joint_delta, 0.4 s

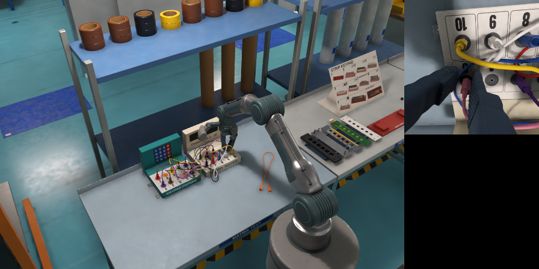R joints 7 50 78 -2 46 17, 704 -93 58, 9 -4 -100, 39 92 0, 20. Torso joints 204. Base. Camera -483 817 1347, 65 -42 -63, -56 -82 -3

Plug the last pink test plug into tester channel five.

R500496498500507500496 B500500500
